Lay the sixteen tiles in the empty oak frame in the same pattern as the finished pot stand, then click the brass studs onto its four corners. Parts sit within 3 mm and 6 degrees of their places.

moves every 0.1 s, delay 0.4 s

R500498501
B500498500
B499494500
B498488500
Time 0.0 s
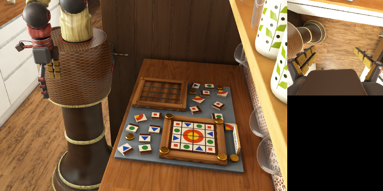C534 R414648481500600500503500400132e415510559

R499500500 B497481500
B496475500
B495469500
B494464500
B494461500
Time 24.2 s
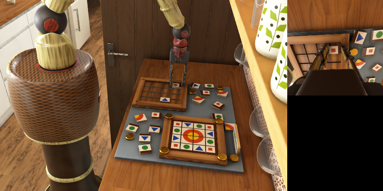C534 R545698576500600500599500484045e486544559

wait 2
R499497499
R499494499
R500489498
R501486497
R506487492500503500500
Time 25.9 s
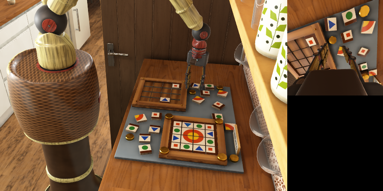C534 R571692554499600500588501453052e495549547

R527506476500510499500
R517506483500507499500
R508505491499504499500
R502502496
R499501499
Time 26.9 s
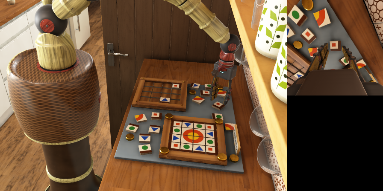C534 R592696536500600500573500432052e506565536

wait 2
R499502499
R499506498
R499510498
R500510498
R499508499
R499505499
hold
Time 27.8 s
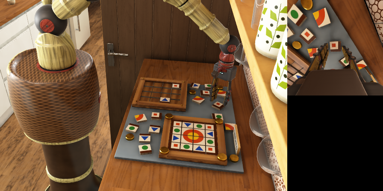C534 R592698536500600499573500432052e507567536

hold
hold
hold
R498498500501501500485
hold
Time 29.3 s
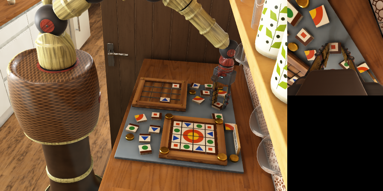C534 R592702536500600500573500431045e508569536

R494477500500502500500
R485478501500505500500
R476480502500507500500
R465487503500510500500
R456492504500513500500
R450497504500515501500
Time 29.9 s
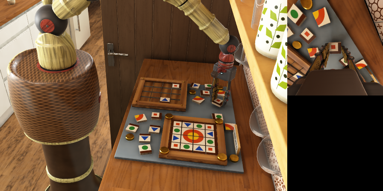C534 R590695536500600500571500430045e504561536

R449497505500516501500
R448499505500516501500
R448498505500516501500
R448498504501516501500
R448498504501516501500
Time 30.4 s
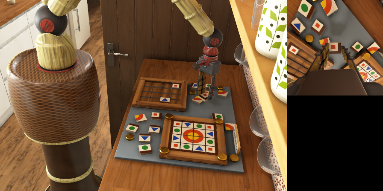C534 R566690539501600500551499414045e493545538

R447499504500516501500
R448498505500516501500
R448498505500515501500
R448498504500515501500
R450500504500515501500
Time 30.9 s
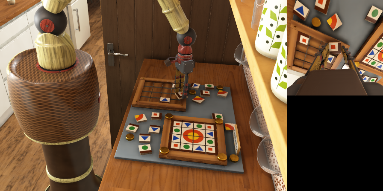C534 R538691542501600500523500403045e480534539

R453502504501515501500
R461504503501512501500
R471506502500509500500
R483506501500505500500
R491505500500502501500
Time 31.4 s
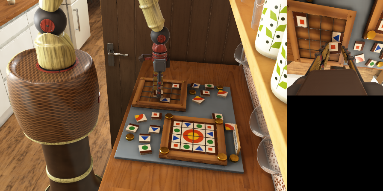C534 R511691545500600500494500400045e469527541

R497502499
hold
hold
R498498499
R498499499
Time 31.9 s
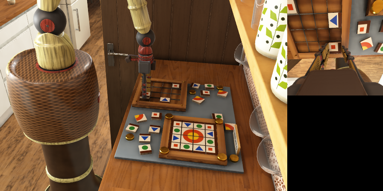C534 R503694546500600500485500401045e468527542

hold
hold
hold
hold
hold
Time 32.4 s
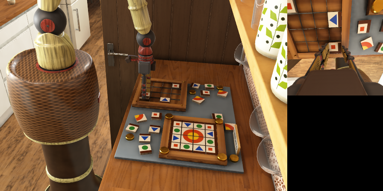C534 R503695546499600500485500401045e468527542

hold
R500501498500501499500
R500503497
R500505497
R500504498
R499503499
R498502499
R497501498
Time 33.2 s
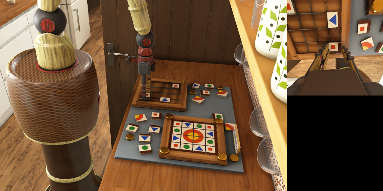C534 R503696545500600500484500401045e469529542

hold
hold
hold
R500499500500500500510
R499499500500500500507
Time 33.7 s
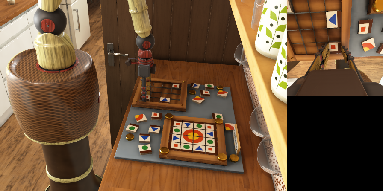C534 R503698545500600500484500401045e470530542

R499498499
hold
hold
hold
R499499499
hold
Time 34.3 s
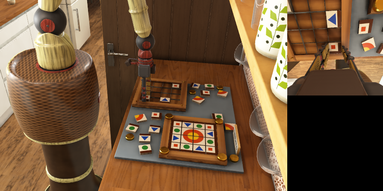C534 R503698545500600500485500401046e470530542

R499497499
R499493499
R499490498
R498487496500499500500
R498486490500496500500
R497489481501493500500
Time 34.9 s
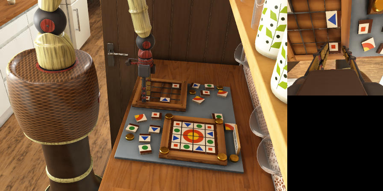C534 R503698545500600500484500401052e469529542

R495493470501489500500
R494496459500484500500
R493499453499482500500
R492502451499481500500
R493504456499483500500
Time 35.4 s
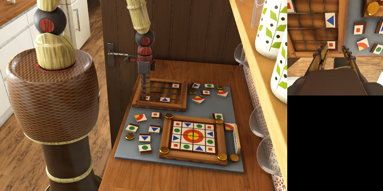C534 R502692539500600500492500400052e465525536

R494506465499486500500
R496507477499491500500
R497506488499495500500
R499504495
R499502499
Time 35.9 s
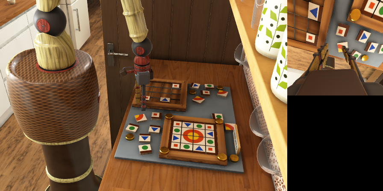C534 R499694514500600501526501403052e465526522

hold
hold
hold
hold
hold
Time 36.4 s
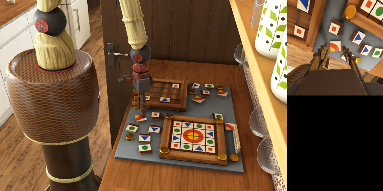C534 R498696511500600500530500405052e466528519

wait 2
R498503499
R498507499
R498510499
R499510499
R499508500
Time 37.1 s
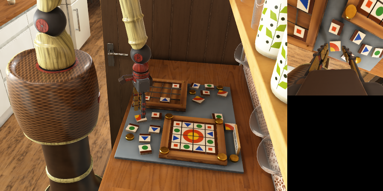C534 R498697511500600500530500405052e467529519

R499505500
hold
R499499500
hold
hold
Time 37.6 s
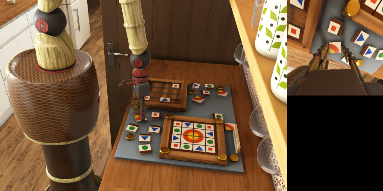C534 R498702510500600500530500405052e470533518

R499499500500500500485
hold
hold
hold
hold
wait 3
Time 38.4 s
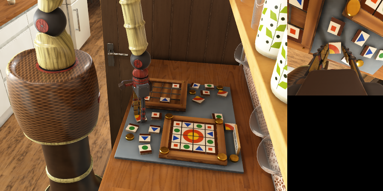C534 R498702510500600500530500405049e470533518

hold
hold
R499496500
R499491500
R500485501500499500500
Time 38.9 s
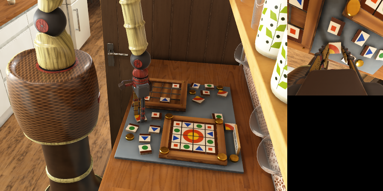C534 R498702510500600500530500405045e470533518

R502480504500498500500
R505478510500494500500
R510478519500489500500
R514483526500485500500
R518490530500483500500
R518496532501482500500
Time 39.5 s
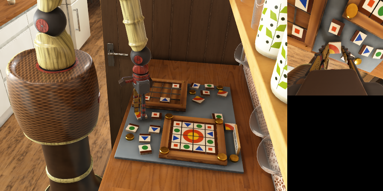C534 R499695512500600500534500406045e466527521

R518498532501482500500
R518499532501482500500
R517499532501481500500
R517499531501481500500
R517499531501482499500
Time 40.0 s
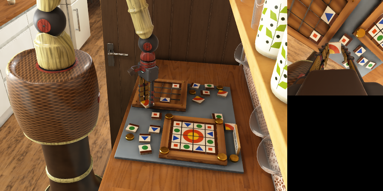C534 R508690527500600499559499419045e467525532

R518498531501482499500
R518498531501482500500
R518499531501482500500
R517501531501481500500
R517503530501482499500
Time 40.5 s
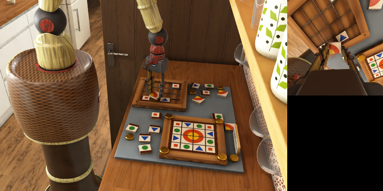C534 R518691544500600499583500444045e472528542

R515505527501484499500
R512506520501488500500
R507505512501492500500
R502503505
R499500500500499499500
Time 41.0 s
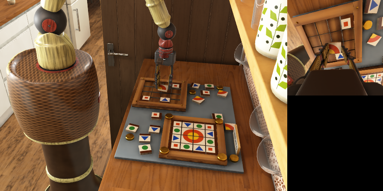C534 R529692563500600499597500478045e477533551

hold
R499498499
hold
hold
hold
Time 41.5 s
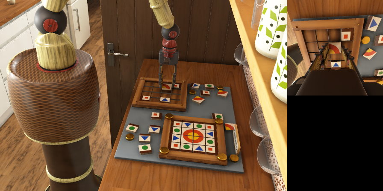C534 R531695566500600500599500485045e478535554

hold
hold
hold
hold
hold
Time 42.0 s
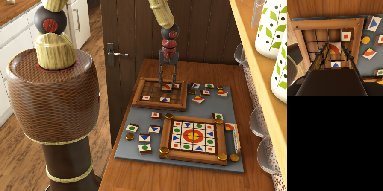C534 R531695566500600500599500485045e479535554

hold
hold
R498498498
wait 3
R499501498
R499504497
R498505497
R498504498
R498503499
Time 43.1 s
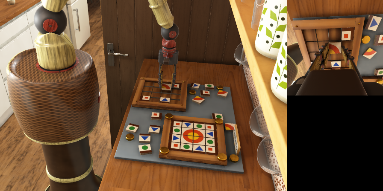C534 R531695566500600500599500485045e479536553

R499502499
hold
R499499499
hold
hold
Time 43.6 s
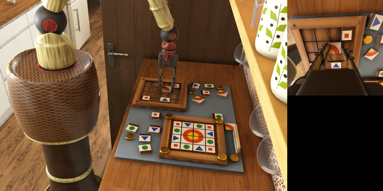C534 R530698565500600500599500485045e480538554

R499498499500500500510
R499498499500500500507
hold
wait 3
R499497499
R499494499
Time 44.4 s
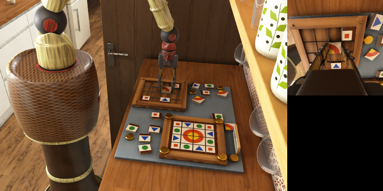C534 R530698565500600499599500485051e480538554

R500489499
R501486498501501500500
R506487495501504500500
R515490492500507500500
R525493488500510500500
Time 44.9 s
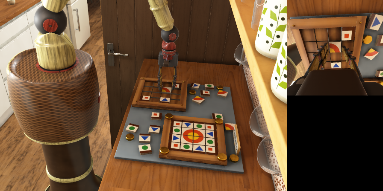C534 R531695565500600500599500485052e479536553

R534496484500513500500
R539499481500516500500
R542499480500517500500
R542499480500517500500
R541500481499517499500
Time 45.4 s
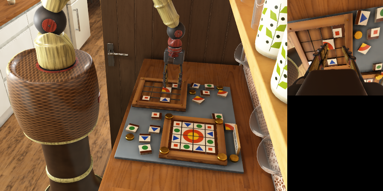C534 R543692560500600500595500468052e482537550

R535503483499515499500
R527505486500512499500
R518505490500508499500
R508505495500504499500
R503503498
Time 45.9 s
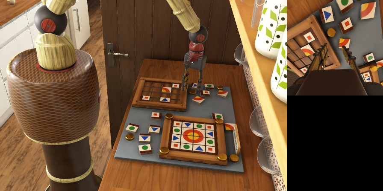C534 R563693551499600500582501443052e493547544

hold
R499499499
hold
hold
hold
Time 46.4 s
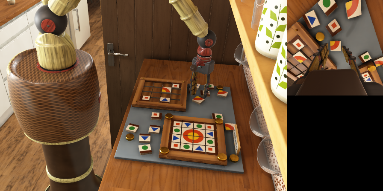C534 R569696548500600500577500436052e496551543

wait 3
R499502498
R499506497500501500500
R499510498
R500510498
R499508499
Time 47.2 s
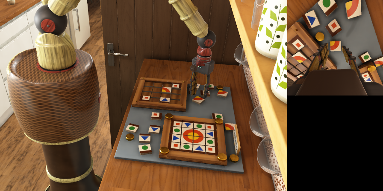C534 R569697548500600500577500437052e496551543

R499505499
hold
R499499499
hold
hold
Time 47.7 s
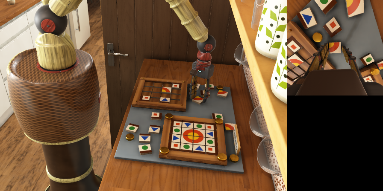C534 R569702548499600500577500436052e498555543

R499498499500500500485
hold
hold
hold
hold
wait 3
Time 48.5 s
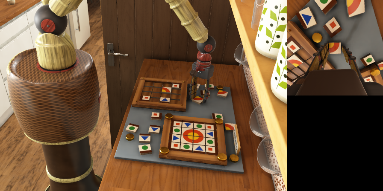C534 R569702548500600500577500436048e498555543

hold
hold
R499496499
R499491499
R498485499
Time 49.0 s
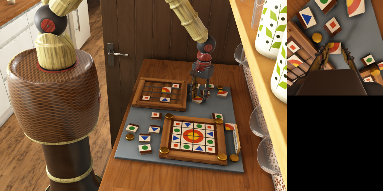C534 R569702548500600500577500436045e498555543

R496480499500499500500
R490477500500497500500
R483477501500493500500
R472483503500490500490
R463491505500486500500
R457496506500484501500
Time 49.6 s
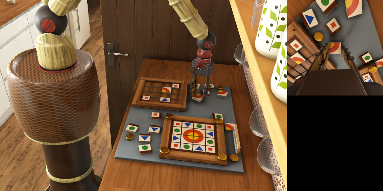C534 R569696548500600500577500437045e495549543

R454498505500483501500
R454499505500482501500
R454500505501483501500
R460502505501485501500
R469505503500488500500
